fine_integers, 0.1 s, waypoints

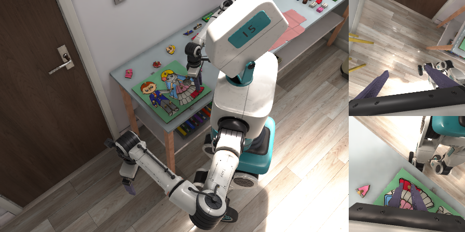R 264 -243 57, -17 1 -98, 3 100 0, 27. L 349 405 266, 0 0 -100, 0 -100 0, 128. Base. Camera 84 754 1304, 17 -52 -84, -96 -28 -2
26378,-24289,5731,-506,-29670,-55,2712,34913,40468,26639,31413,2,-3,12800,0,0,0

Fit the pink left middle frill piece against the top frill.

23419,-33699,5753,533,-29688,4,2712,34893,40375,26569,31416,2,0,12800,22,18,-6
